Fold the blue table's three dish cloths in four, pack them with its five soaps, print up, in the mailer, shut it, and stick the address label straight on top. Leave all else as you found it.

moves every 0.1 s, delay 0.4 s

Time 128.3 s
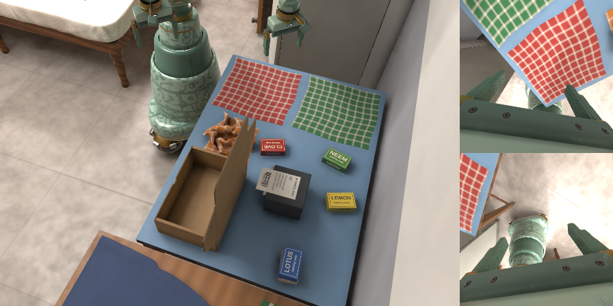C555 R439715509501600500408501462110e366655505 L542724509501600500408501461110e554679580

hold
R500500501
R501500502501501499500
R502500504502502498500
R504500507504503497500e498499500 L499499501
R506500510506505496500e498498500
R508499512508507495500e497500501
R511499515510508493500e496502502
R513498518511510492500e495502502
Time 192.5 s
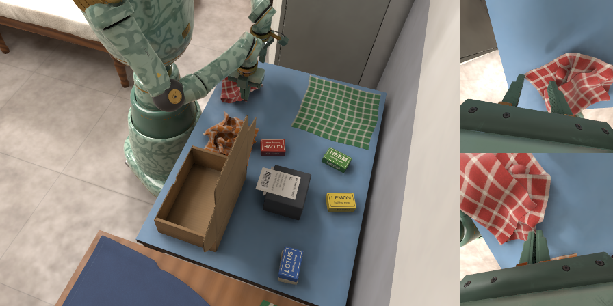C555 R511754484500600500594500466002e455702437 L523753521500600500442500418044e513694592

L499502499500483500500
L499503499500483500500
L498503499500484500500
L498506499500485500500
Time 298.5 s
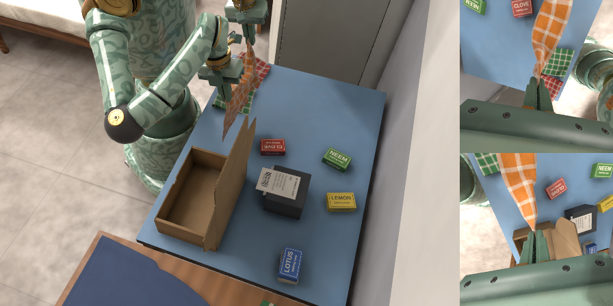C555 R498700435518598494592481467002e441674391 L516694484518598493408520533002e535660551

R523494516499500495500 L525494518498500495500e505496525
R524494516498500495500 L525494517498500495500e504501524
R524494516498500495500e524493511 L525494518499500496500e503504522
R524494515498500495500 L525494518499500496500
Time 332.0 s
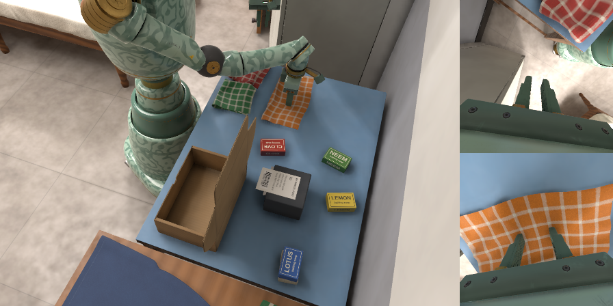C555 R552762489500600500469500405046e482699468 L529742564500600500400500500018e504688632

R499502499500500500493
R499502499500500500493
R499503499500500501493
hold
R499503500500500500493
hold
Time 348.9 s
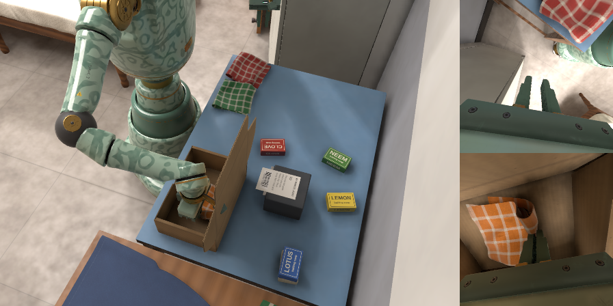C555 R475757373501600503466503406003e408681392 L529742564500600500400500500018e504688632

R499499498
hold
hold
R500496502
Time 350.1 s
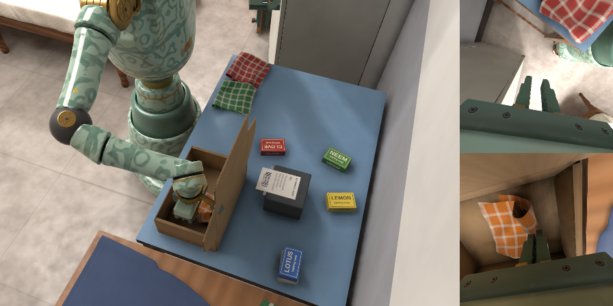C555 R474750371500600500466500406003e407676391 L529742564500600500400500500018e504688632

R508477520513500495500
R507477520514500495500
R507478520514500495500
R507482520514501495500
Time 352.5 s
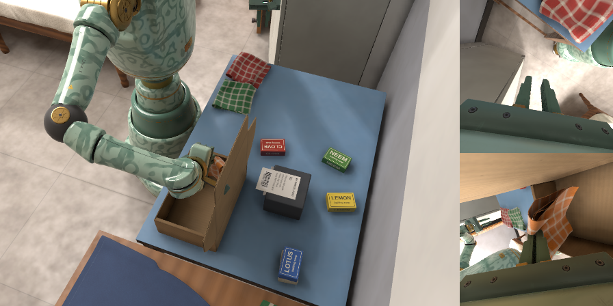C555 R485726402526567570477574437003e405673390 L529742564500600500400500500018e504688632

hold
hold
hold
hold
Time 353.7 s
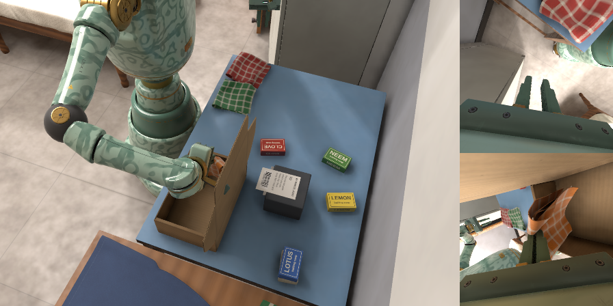C555 R485726402526567570477574437003e405673390 L529742564500600500400500500018e504688632

R504504514502500500500e500509503
R506505516502500499500
R506507516502500499500
R504508513
R502511506
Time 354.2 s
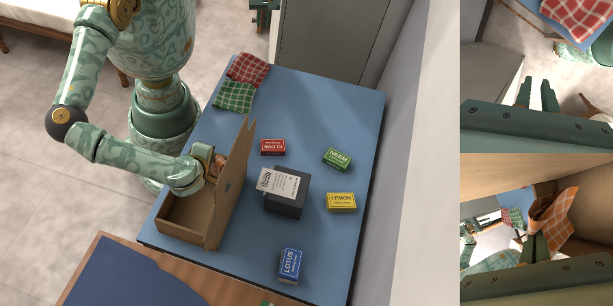C555 R486727405525567570477575438003e405674390 L529742564500600500400500500018e504688632

R499514498
R496513491
R494510486
R493508484
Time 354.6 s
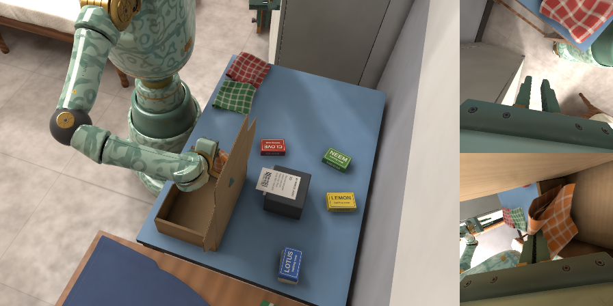C555 R488731411526565572478576439003e406679392 L529742564500600500400500500018e504688632

R493508484
R493509484
R494509483499500500500
R494509483498500501500
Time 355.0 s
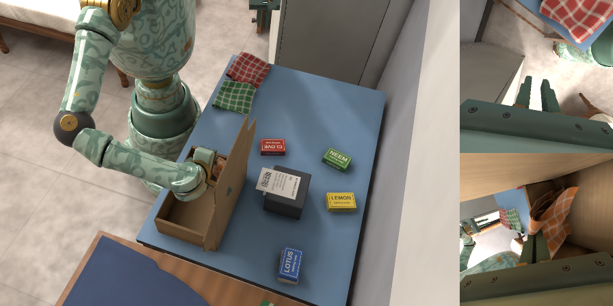C555 R486736405526565572478576439003e407682393 L529742564500600500400500500018e504688632

R493509484
R493509484498500501500
R494508483498500501500
R493507482496500501500
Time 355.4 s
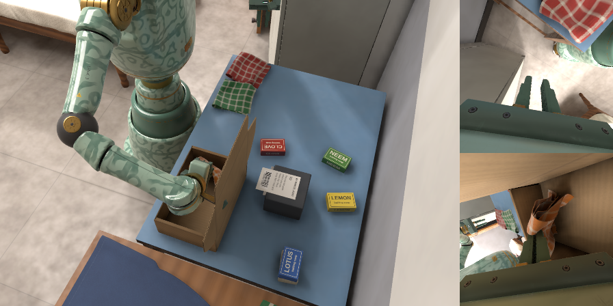C555 R483740398526566571477576438003e409683393 L529742564500600500400500500018e504688632

R493507483495500502500
R494505486495500502500
R496503490
R498502494
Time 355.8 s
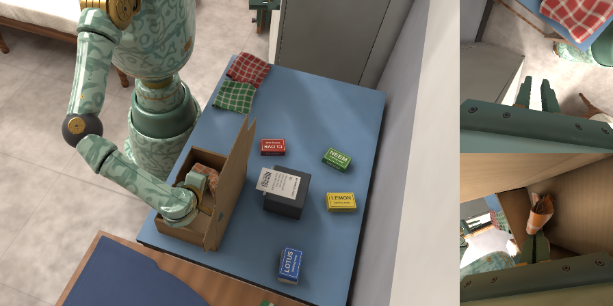C555 R481743391525567570477574437003e411684393 L529742564500600500400500500018e504688632

R499501498499500500500
hold
hold
R500499500500501500519
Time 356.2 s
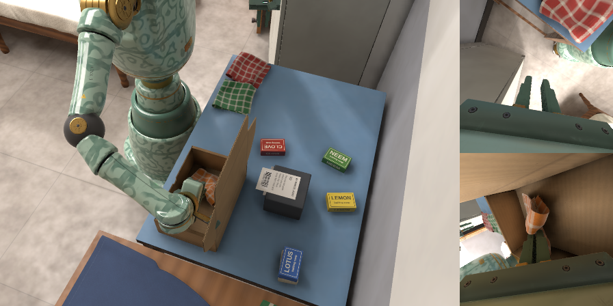C555 R479746386524572566475570433003e412684393 L529742564500600500400500500018e504688632

hold
R500499500500500500500
hold
hold
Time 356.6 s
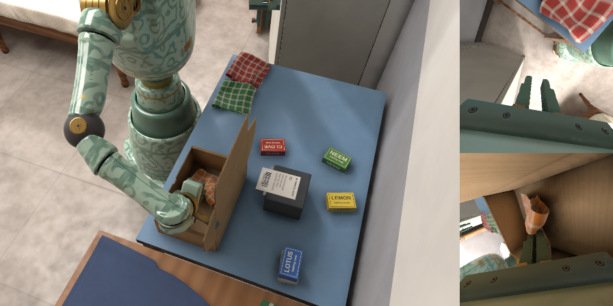C555 R479746386524572565475569432004e412684393 L529742564500600500400500500018e504688632

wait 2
R499498499
R498496497
R498493494
R497491492
R497490492
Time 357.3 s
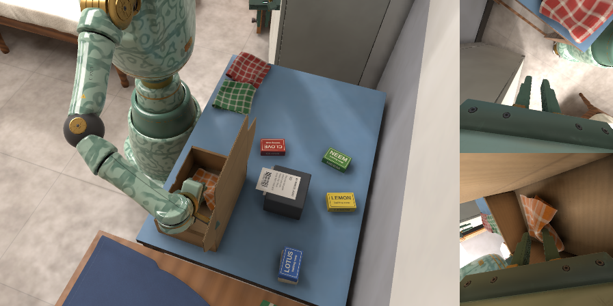C555 R479745386524572565475569432022e412684393 L529742564500600500400500500018e504688632

R496489492
R496489492499500501500
R497487492496500502500
R498485494492500503500
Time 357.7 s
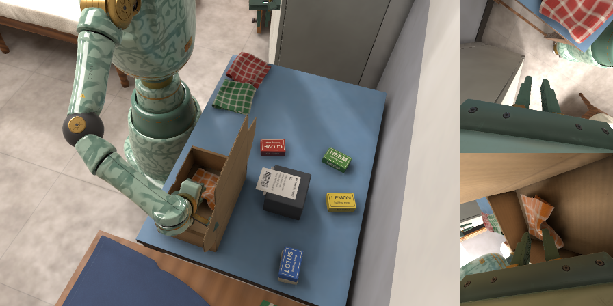C555 R478742383524572565475569432022e412682392 L529742564500600500400500500018e504688632

R497483496489500504500
R497482497487500504500
R498482498486500505500
R499483501485500505500
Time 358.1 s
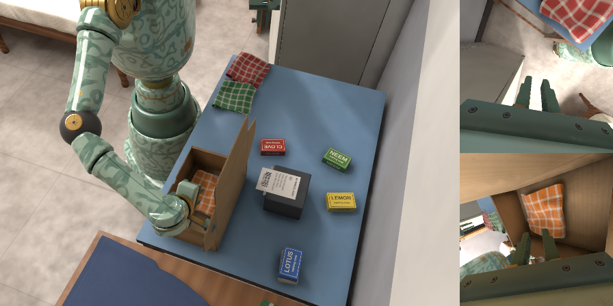C555 R477738380523574563474567431022e411679391 L529742564500600500400500500018e504688632

R500484505485500505500
R502486509486500505500
R503489512486500506500
R504490514486500506500
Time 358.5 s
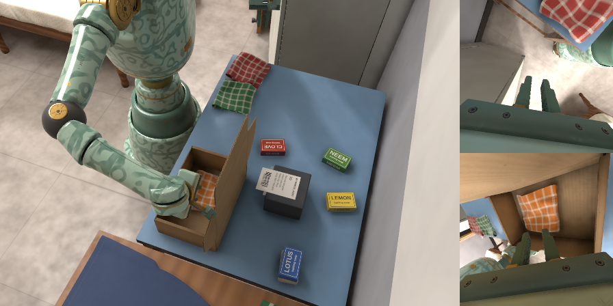C555 R476731378518586547470551419022e405668389 L529742564500600500400500500018e504688632

R504489514486499506500
R504490514486499505500
R504491513487500505500
R503493510491500504500
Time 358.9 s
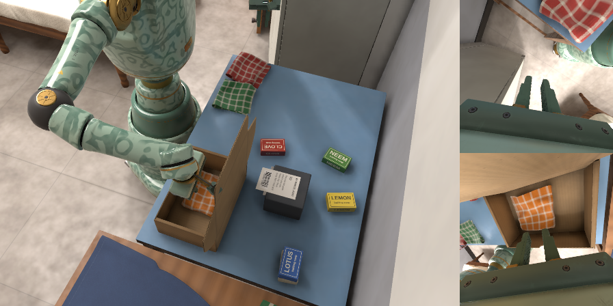C555 R476725382510596527466528410022e403659388 L529742564500600500400500500018e504688632

R502495506494500502500
hold
R500499501
hold
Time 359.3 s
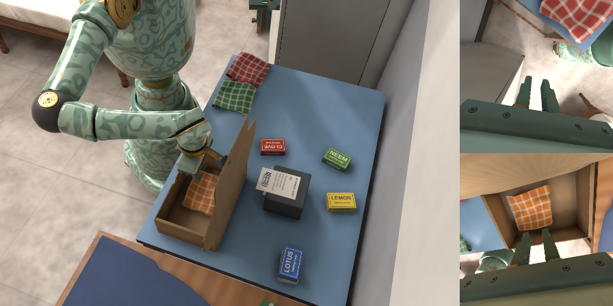C555 R478720388501600504465504406022e406663388 L529742564500600500400500500018e504688632

hold
R501500506500498500530
R502501514500495500500
R504503524500491500500
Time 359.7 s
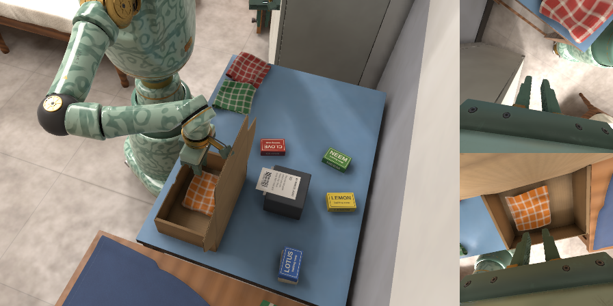C555 R479719389500600500465500406022e406664388 L529742564500600500400500500018e504688632

R505504532500487500500
R506505538500485500500
R507505540500484500500
R507505540501483500500
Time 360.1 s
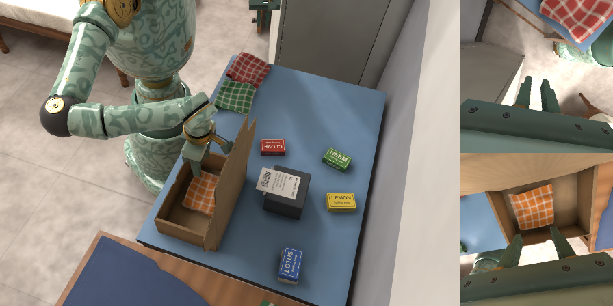C555 R479720393500600500470500405052e407665388 L529742564500600500400500500018e504688632

R507505540501484501500
R507505541501484501500
R507504540500484500500e525523509
R507504540500484500500
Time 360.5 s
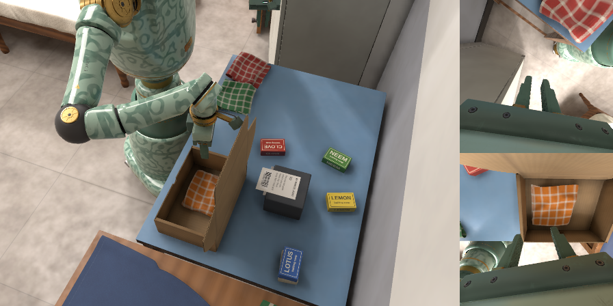C555 R483722412500600500496500400052e414674389 L529742564500600500400500500018e504688632

R507505540501484500500
R506507538501484500500
R504508536500484500500
R503508534500484500500
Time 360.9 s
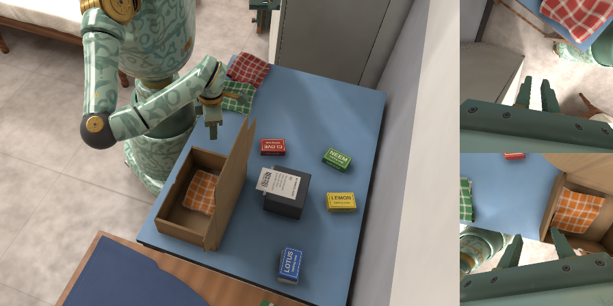C555 R486724429500600499520500402052e425684392 L529742564500600500400500500018e504688632

R502509532501484500500e520519516
R501510532501484500500e518520518
R501511532500484500500e518518519
R502510532500484500500e519513518
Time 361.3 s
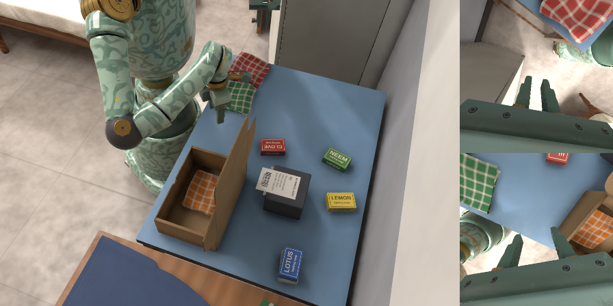C555 R488727443500600499541500409052e434689396 L529742564500600500400500500018e504688632

R502510531501484500500e520508515
R502510531501484500500
R502510531500484500500
R501510532500484499500e519508519
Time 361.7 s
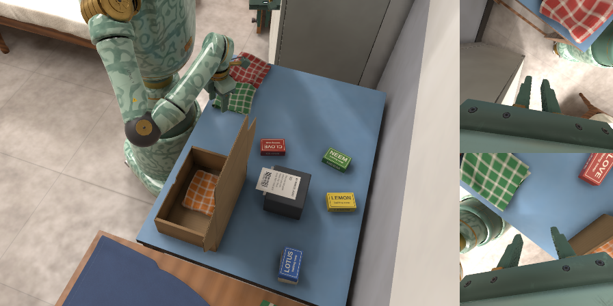C555 R489732459499600500564500423052e445698406 L529742564500600500400500500018e504688632

R501511531501485499500e516508520
R502512531501485500500e513512523
R502514531500486500500e510516527
R502518530500488500500e504519529
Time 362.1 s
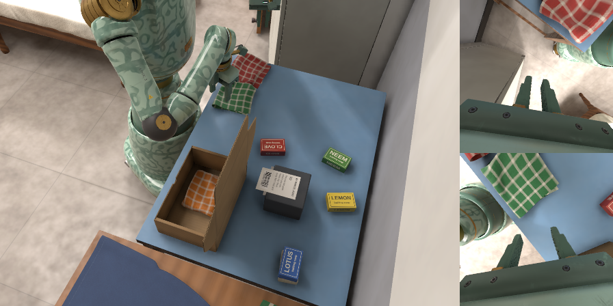C555 R490737471499600499579500439052e452701411 L529742564500600500400500500018e504688632

R502521528501491500500e498520529
R502517521501494500500e496516522
R501511513500496499500
R501506506
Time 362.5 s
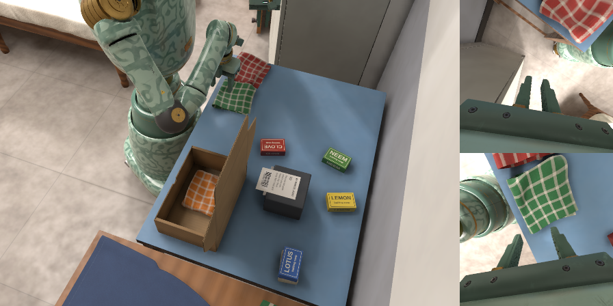C555 R491744486499600500591500459052e458708425 L529742564500600500400500500018e504688632

R500502502
hold
hold
R500502500
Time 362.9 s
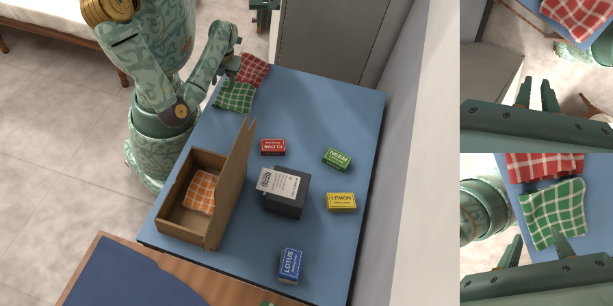C555 R492749493500600500594500466052e458712431 L529742564500600500400500500018e504688632

R499505500
R499509500
R499513499
R500515500
R500514500e488509505
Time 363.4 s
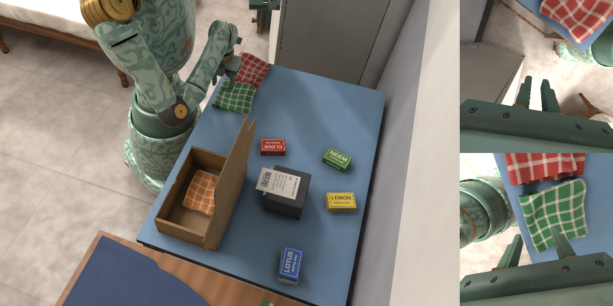C555 R492750493500600500594500466052e457713432 L529742564500600500400500500018e504688632

R500510500501500500500
R499507500
hold
hold
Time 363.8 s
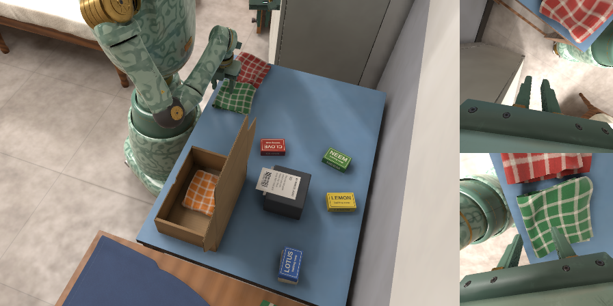C555 R492755493500600500594500465052e454716433 L529742564500600500400500500018e504688632

hold
R500500500
R500501500
R500502500
